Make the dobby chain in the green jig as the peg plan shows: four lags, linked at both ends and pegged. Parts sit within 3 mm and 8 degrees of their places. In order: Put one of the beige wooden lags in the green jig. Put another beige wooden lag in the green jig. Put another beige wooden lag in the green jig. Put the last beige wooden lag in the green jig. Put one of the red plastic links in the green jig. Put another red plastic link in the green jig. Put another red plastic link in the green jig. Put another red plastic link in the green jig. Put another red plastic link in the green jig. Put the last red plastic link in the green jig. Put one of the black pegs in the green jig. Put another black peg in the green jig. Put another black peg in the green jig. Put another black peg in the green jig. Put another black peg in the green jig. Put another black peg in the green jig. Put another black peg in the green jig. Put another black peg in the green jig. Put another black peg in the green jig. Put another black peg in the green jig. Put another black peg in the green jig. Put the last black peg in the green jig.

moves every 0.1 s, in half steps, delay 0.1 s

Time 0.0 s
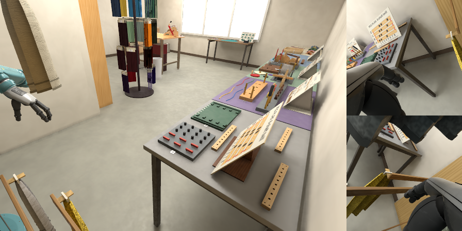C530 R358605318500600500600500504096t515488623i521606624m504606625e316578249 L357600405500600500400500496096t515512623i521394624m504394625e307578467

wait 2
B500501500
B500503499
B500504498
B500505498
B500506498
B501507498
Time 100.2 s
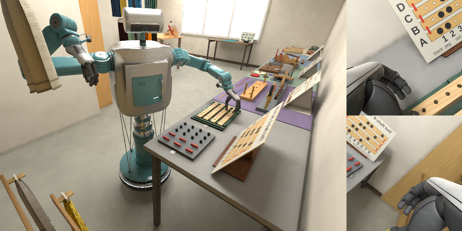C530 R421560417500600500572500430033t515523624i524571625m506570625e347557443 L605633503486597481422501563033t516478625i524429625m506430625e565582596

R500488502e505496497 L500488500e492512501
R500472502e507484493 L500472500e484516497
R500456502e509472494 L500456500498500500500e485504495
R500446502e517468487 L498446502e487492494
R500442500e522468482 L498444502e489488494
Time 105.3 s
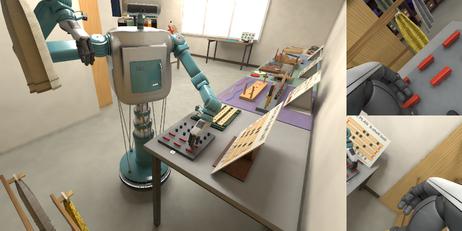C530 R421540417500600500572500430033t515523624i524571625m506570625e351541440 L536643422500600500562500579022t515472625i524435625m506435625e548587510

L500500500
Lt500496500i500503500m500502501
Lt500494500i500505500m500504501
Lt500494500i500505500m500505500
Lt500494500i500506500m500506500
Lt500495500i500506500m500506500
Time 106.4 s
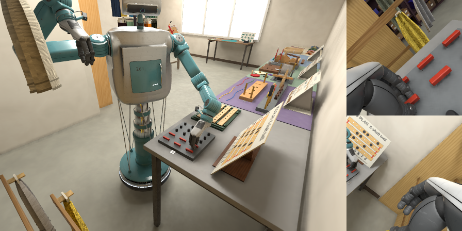C530 R421540417500600500572500430033t515523624i524571625m506570625e351541440 L536643422500600500561500579006t515464624i524443625m506442625e548588510

L500496500
L500476500i498507497m499506497
L500454500
L503442505
L510444512
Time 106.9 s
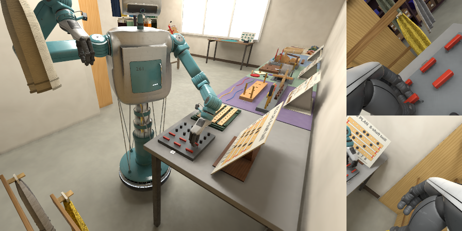C530 R421540417500600500572500430033t515523624i524571625m506570625e351541440 L536637422500600500561500579005t515463624i524443625m506442625e551586511

L523464531
L538486551
L554500575
L564500587
L569500592
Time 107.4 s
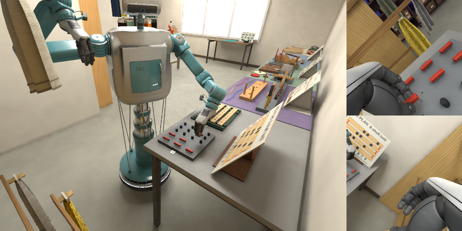C530 R421540417500600500572500430033t515523624i524571625m506570625e351541440 L544631433500600500561500579005t515463624i524443625m506442625e558587521

L569502594
L569502594
L569500594
L569500594
L567500593
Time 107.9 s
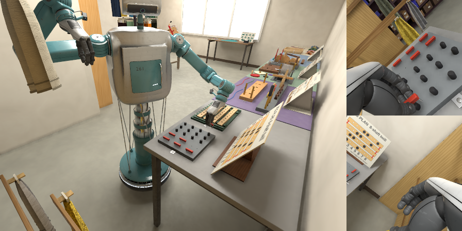C530 R421540417500600500572500430033t515523624i524571625m506570625e351541440 L563630458500600499561501579005t515463624i524443625m506442625e568585545

L567500591
L569502592
L569502594
L569500594
L569500594
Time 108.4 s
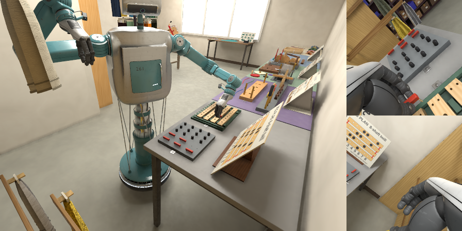C530 R421540417500600500572500430033t515523624i524571625m506570625e351541440 L581631482500600499561501579005t515463624i524443625m506442625e573577565

L569500592
L569502592
L569502594
L567500593
L567500593
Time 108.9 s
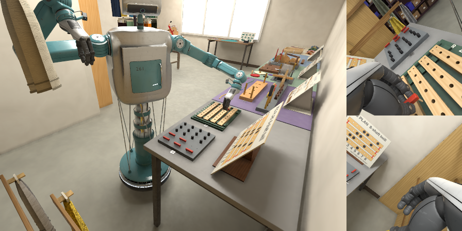C530 R421540417500600500572500430033t515523624i524571625m506570625e351541440 L601631510500600500561501579005t515463624i524443625m506442625e574566579

L567500591
L564500587
L552502570
L538506551
L521518528
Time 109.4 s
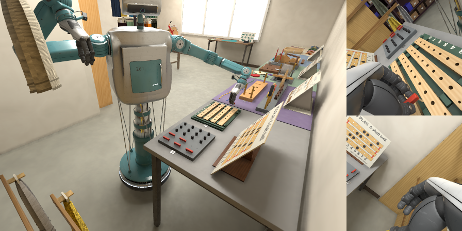C530 R421540417500600500572500430033t515523624i524571625m506570625e351541440 L617631532500600499561501579005t515463624i524443625m506442625e575565578

L510526512
L502520502
L500508500
hold
hold
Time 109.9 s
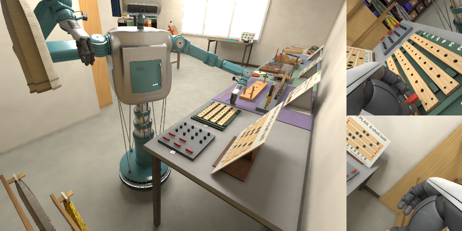C530 R421540417500600500572500430033t515523624i524571625m506570625e351541440 L619635534500600500561500579005t515463624i524443625m506442625e575567576

hold
L502502502
L504506503500498500500
L502508502
L500510500500498500500
L500512500
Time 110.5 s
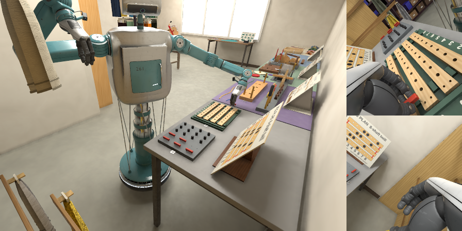C530 R421540417500600500572500430033t515523624i524571625m506570625e351541440 L620636535500600500561500580005t515463624i524443625m506442625e575568575

L500512500
L500512500
L500512500
L500512500
L500512500
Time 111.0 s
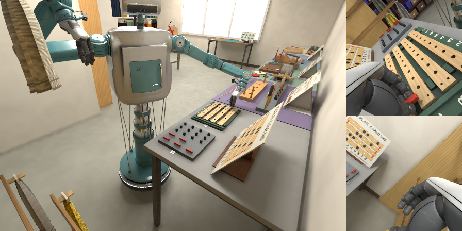C530 R421540417500600500572500430033t515523624i524571625m506570625e351541440 L620639535500600500560500580005t515463624i524443625m506442625e575569573

L500512500
L500510500
L500510500
hold
hold
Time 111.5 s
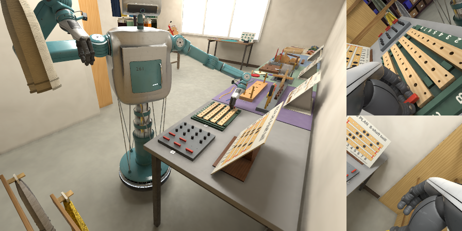C530 R420540417500600500572500430033t515523624i524571625m506570625e351541440 L620642535500600500560500580005t515463624i524443625m506443625e575571571

hold
Lt501492498i499504499m500503499
Lt500498500i500501500m500501500
Lt500501500i500499500m500499500
Lt500501500i500499500m500498500
Lt500502500i500498500m500498500
Lt500502500i500497500m500497500
Lt500506499i500493500m500494500
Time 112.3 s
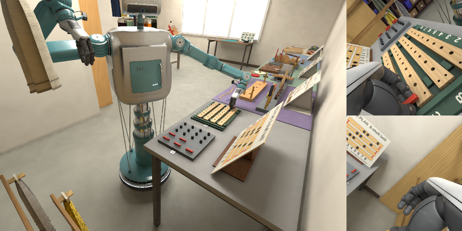C530 R420540417500600500572500430033t515523624i524571625m506570625e351541440 L620642535500600500560500580009t514465625i524442625m506441625e575571571

Li500492500m500493500
Li500492500m500493500
Lt501501500i500494500
L500494498i500496501m500497501
L498470498
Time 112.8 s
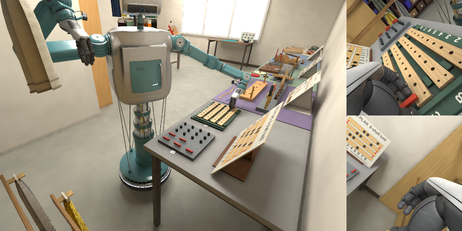C530 R421540417500600500572500430033t515523624i524571625m506570625e351541440 L620642535500600500560500580023t515471624i523433625m506433625e575571572

L495454493t500498500i500498500m500499500e504468533
L483466479t500501500i500501500m500501500
L469486460t500499500
L452498437t500496499i500504499m500503499
L441500420t501491498i500505499m500505499
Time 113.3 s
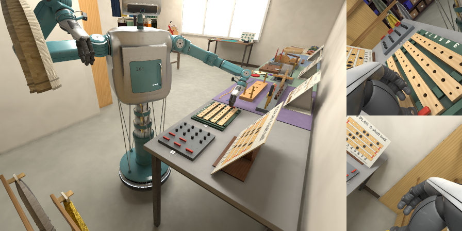C530 R421540417500600500572500430033t515523624i524571625m506570625e351541440 L616635530500600501560500580023t515470624i523432625m506432625e575566578

L435500411t501490497i500505499m500505498
L433500409t500505501i500500501m500500501
L433500409
L433502409
L433502409
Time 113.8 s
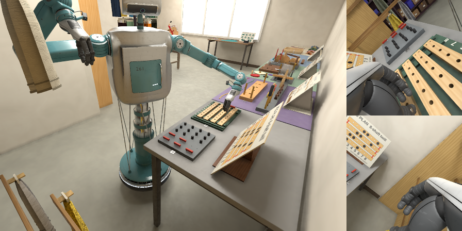C530 R421540417500600500572500430033t515523624i524571625m506570625e351541440 L597635504500600501560499580019t515469624i524435625m506435625e573572575

L433500409498502502500
L433500409
L433500409
L433500409500500500500
L433500409
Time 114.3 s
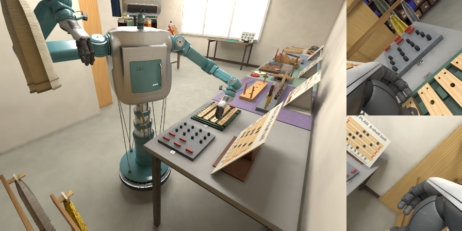C530 R421540417500600500572500430033t515523624i524571625m506570625e351541440 L579635480499600500561500579021t515471624i524435626m506435625e571581561

L433502409
L433502409
L433500409
L433500409
L433500411498502498500
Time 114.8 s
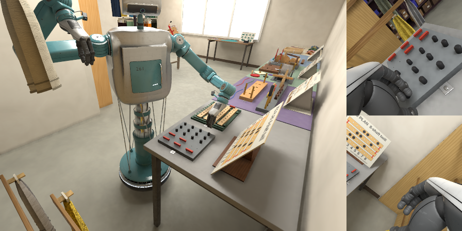C530 R421540417500600500572500430033t515523624i524571625m506570625e351541440 L561636455499600500561500579021t515471624i524435626m506435625e565588540

L433500411
L433500409
L433500409
L431500408
L433500411
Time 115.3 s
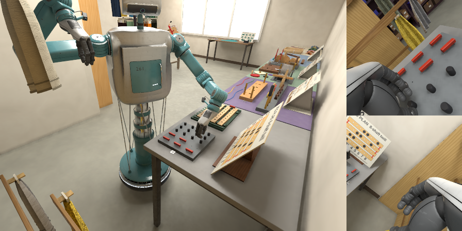C530 R421540417500600500572500430033t515523624i524571625m506570625e351541440 L545636434500600500562500579021t515471624i524435626m506435625e557589521

L439500418
L448500430
L464500451
L479500472
L490500488
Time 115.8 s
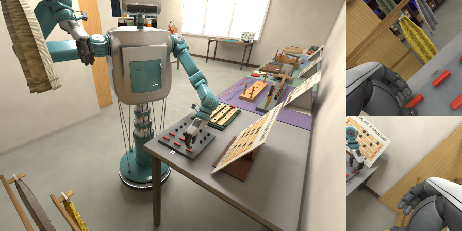C530 R420540417500600500572500430033t515523624i524571625m506570625e351541440 L530636414500600500562500579021t515471624i524435626m506435625e544583502

hold
hold
hold
L502514500
L502528500
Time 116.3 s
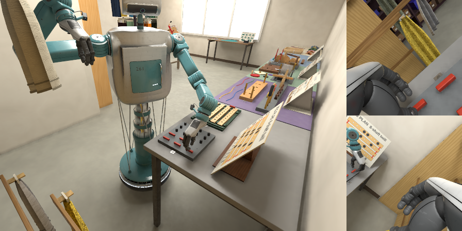C530 R421540417500600500572500430033t515523624i524571625m506570625e351541440 L529636412500600500562500579021t515471624i524435626m506435625e543583500

L500536500
L500532498
L500520500
hold
hold
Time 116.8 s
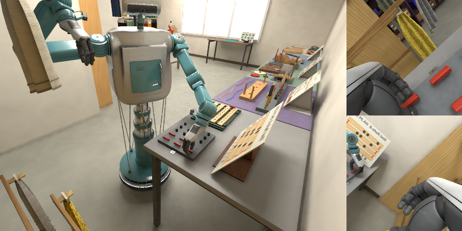C530 R421540417500600500572500430033t515523624i524571625m506570625e351541440 L529643412500600500562500579021t515471624i524435626m506435625e540583499

Lt500497500i500503500m500503500
Lt500495500i500506500m500505500
Lm500505500
Lt500496500i500506500m500506500
Lt500496500i500506500m500505500
Lt500496500i500506500m500506500
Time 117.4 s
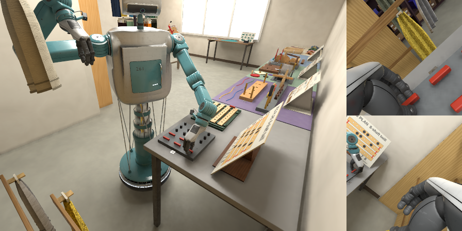C530 R421540417500600500572500430033t515523624i524571625m506570625e351541440 L529643412500600500562500579011t515466624i524441626m506440626e540583499

Lt500498500i500501499m500501499
Lt500496498i499503498m500502498
Lt501491497i499505498m500504497
Lt501489496i499507498m500506497
L500496500
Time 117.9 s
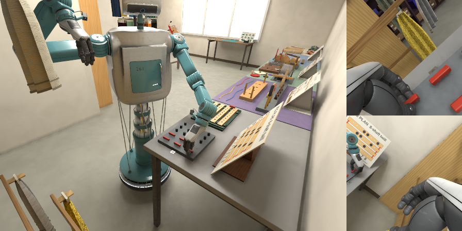C530 R421540417500600500572500430033t515523624i524571625m506570625e351541440 L529643412500600500562500579006t516464624i524443626m506443625e540583499

L500480500
L502460500
L502442502
L504438509
L515460527e538502527
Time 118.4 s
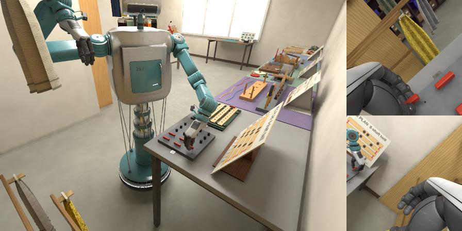C530 R421540417500600500572500430033t515523624i524571625m506570625e351541440 L529634413500600499561500579005t515464624i524444626m507443625e544583501

L530486546
L543500569502502502500
L552500582
L557500591
L556500593
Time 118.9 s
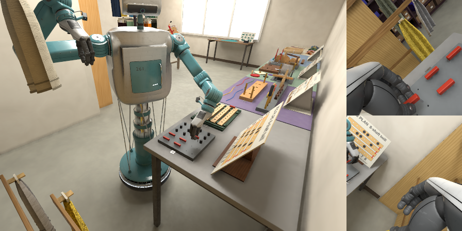C530 R421540417500600500572500430033t515523624i524571625m506570625e351541440 L539630429500600500562500578005t515464624i524444626m507443625e557587519

L556502593
L558502594
L559500592
L559500592
L557500591
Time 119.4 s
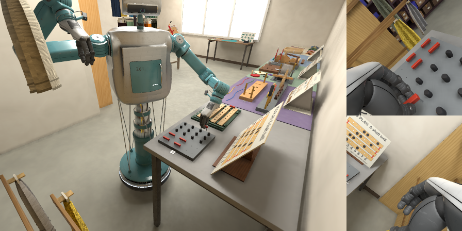C530 R421540417500600500572500430033t515523624i524571625m506570625e351541440 L553630451500600500562500578005t515464624i524444626m507443625e566587539

L556502593
L558502594
L559500592
L557500591
L556500593
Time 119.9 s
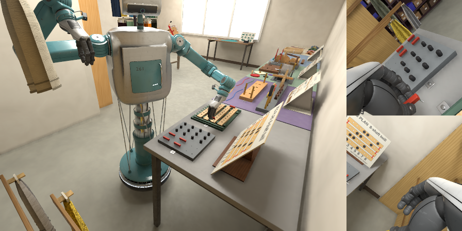C530 R421540417500600500572500430033t515523624i524571625m506570625e351541440 L570630479500600500562500578005t515464624i524444626m507443625e572578567

L556500593
L558500594
L559502592
L557502591
L556500593
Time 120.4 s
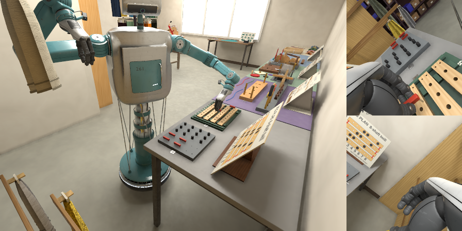C530 R421540417500600500572500430033t515523624i524571625m506570625e351541440 L584630501500600500562500578005t515464624i524444626m507443625e574567581

L558500594
L558502594
L556502593e490486525
L555500591e491492519
L552500586e492502511
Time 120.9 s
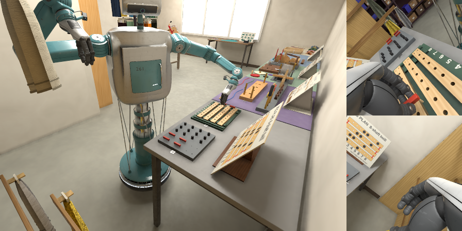C530 R421540417500600500572500430033t515523624i524571625m506570625e351541440 L600630526500600499562501578005t515464624i524444626m507443625e572558590

L540504570e495504505
L528508550502498500500e500502500
L517518527t502490497i498507498e501504494
L506526511e502510490
L502520502e501508492
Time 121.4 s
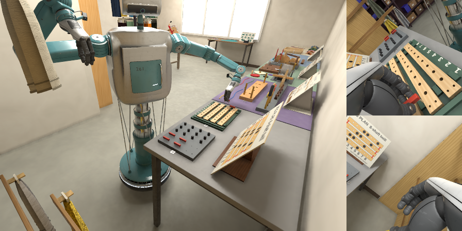C530 R421540417500600500572500430033t515523624i524571625m506570625e351541440 L610633542499600500561501579005t516464624i524444626m507443625e571560590

L500508500
hold
hold
L498502500
L498504500500496500500
L498508500500494500500
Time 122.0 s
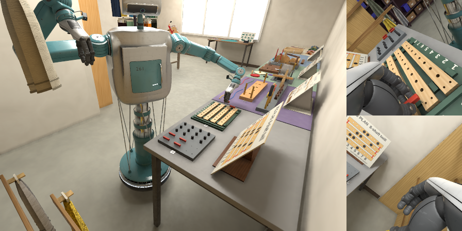C530 R421540417500600500572500430033t515523624i524571625m506570625e351541440 L610635542500600500562500579005t516464624i524444626m507443625e571560590

L498510500
L500512498
L500512498
L500512500i499507497m499504499
L500512502
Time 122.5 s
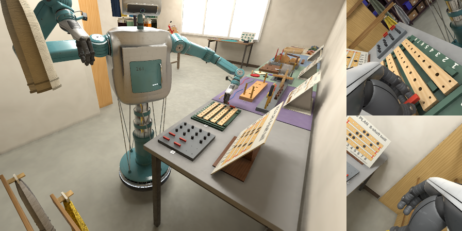C530 R421540417500600500572500430033t515523624i524571625m506570625e351541440 L609638542499600500559500580005t516464624i524444626m507443625e571562590

L500512500
L500512500
L500512500
L500512500
L500512500
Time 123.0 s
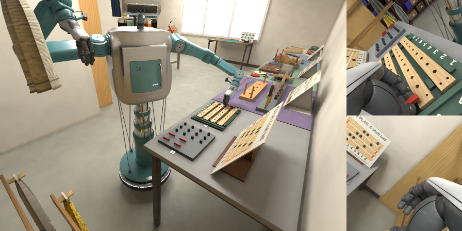C530 R421540417500600500572500430033t515523624i524571625m506570625e351541440 L610640542500600500559500580005t516464624i524444626m506443626e570564589

hold
L500504502
hold
hold
L500500500
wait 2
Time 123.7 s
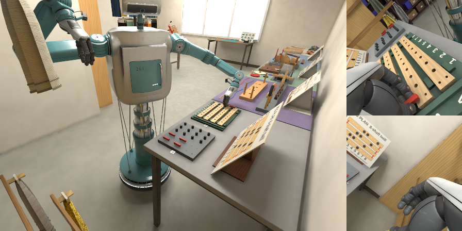C530 R420540417500600500572500430033t515523624i524571625m506570625e351541440 L609641542500600500559500580005t516464624i524444625m506443626e570565588

hold
L500500500
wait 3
Lt501491497i499506498
Lt501496499i499502499m500502499
Lt500501500i500499500m500499500
Lt500501500i500499500
Lt500502500i500498500m500498500
Lt500502500i500498500m500497500
Lt500504500i500495500m500495500
Lt500504500i500494500m500495500
